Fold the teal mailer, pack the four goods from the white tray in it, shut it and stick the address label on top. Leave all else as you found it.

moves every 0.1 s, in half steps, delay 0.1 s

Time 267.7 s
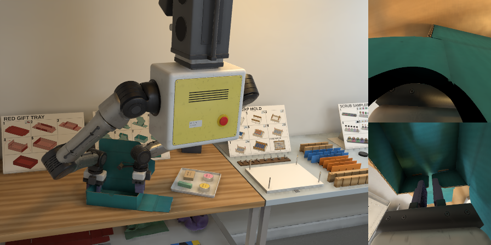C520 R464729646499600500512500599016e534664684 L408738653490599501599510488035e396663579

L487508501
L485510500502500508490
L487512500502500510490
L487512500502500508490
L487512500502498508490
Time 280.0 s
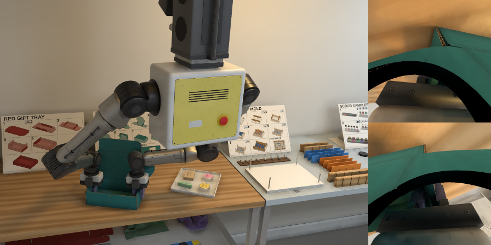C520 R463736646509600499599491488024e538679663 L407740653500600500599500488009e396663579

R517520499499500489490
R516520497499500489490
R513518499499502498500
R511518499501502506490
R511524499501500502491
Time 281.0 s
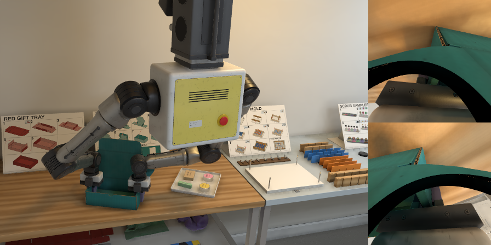C520 R464741646505600499599495488012e541680663 L407740654499600500599501488009e396663579

R508532498498502481500e473494493
R508532498497502479500
R508532498499500483510
R507532497498500486497
hold
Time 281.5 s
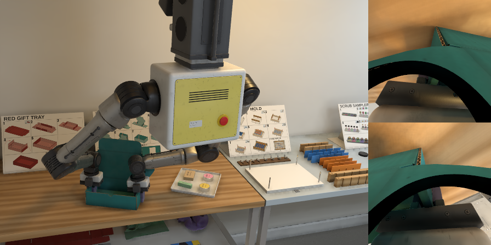C520 R465741646511599499599489488013e538679663 L407740654499600500599501488009e396663579

hold
R505530498499502487493
hold
R505530498498500492500
hold
R505530498498500492496
hold
R505528498499500494510
R504512498500500500504
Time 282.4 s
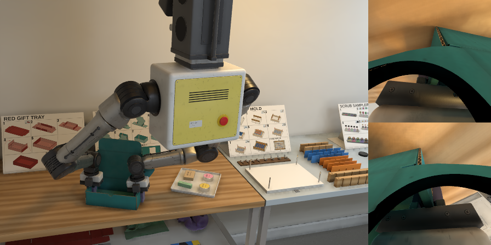C520 R465741646513599499598487488015e537679662 L407740654499600500599501488009e396663579

R502492499500500509513
R502472499501500517500
R498456501502500519500
R496438500
R504424500501502502507e506490523
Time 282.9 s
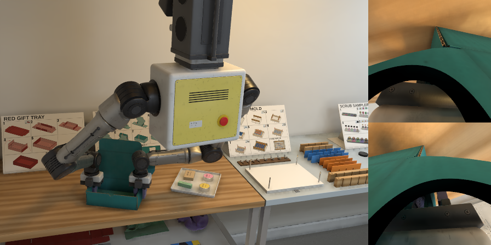C520 R465734646500600500599500488028e543680665 L407740653500600500599500488009e396663579

R535428495e530494526
R573446495500500500507e562502525
R596474507e588504524
R602498530500500500505e599498529 L503502501500498500500
R590510562e595484540 L511502506500486500500
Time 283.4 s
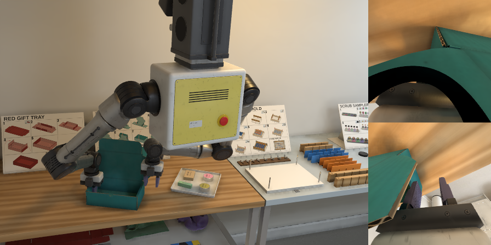C520 R483720648499600500599501488047e561679673 L407740653500600500599500488009e396663579

R572514590499502498505 L523500512500474500500
R562512606 L530500517500466500500
R560512607500502500504 L532500518500462500500
R560510607 L533500515498462501500
R561512604500500500505e561458538 L536500516498464501500
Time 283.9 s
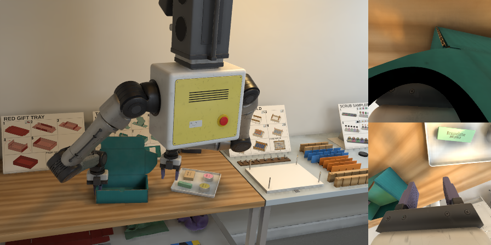C520 R501723675500600500599500486056e582671684 L415740657500600500598500520009e401668581

R559512605 L538500520501464502500
R560510607502502499507 L540502521501462502500
R560510602 L542502520500462500500
R556510598500502500500 L544502519500464500500
R546510580 L537500518500470500500
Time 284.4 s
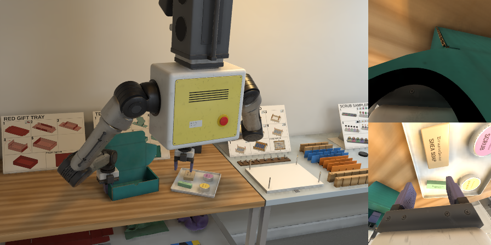C520 R517726704500600500599500485068e596661691 L426740663499600500585501553009e410674585

R534506559 L528500514500478500519
R516504530 L514500507500488500500
L505500502
hold
hold
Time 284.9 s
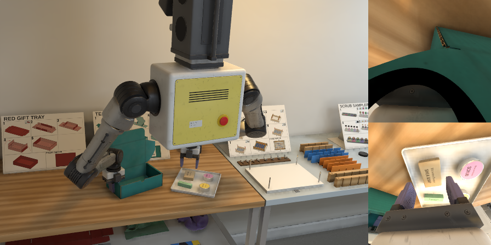C520 R522727712500600500599500485068e598658692 L430740665500600500579501561016e413676587

hold
hold
hold
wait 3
L500494500
L500484500
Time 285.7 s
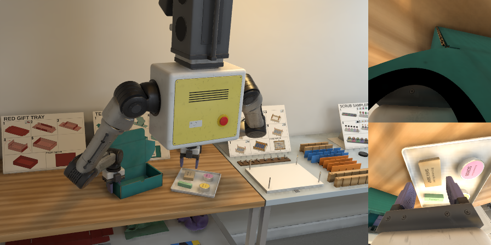C520 R522727711500600500599500485068e598658692 L430740665500600500579501561028e413676587

L498456501
L500428500
L495414489503500503500e467480486
L488418475507500506500e462476469
L478448446511500510500
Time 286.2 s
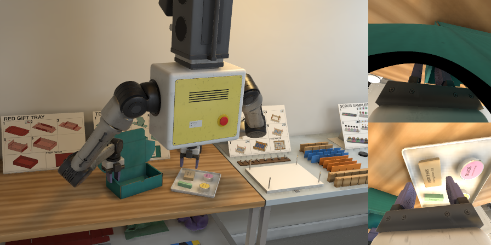C520 R522727712500600500599500485068e598658692 L430724663498600502579501561028e408673585

L470480424517500514500
L471498423517500514500
L475500441514500511500
L487500471510500507500
hold
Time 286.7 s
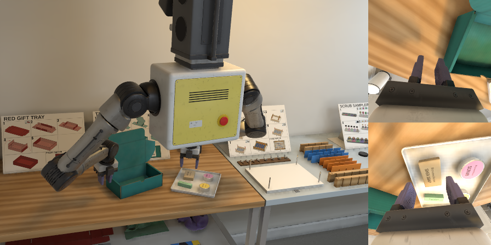C520 R522727711500600500599500485068e598658692 L423719646487598516579501561028e400666563

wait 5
L498500501
hold
hold
hold
R505528498500498500508e497504497
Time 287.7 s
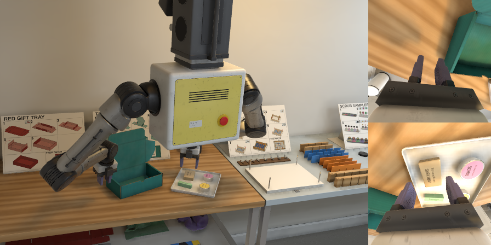C520 R522727711500600500599500485068e598658692 L422719646487598516579501561028e400665563

R506556495500496500500e492512493
R506564493500496500500
R503556497
R502534499500498500500
hold
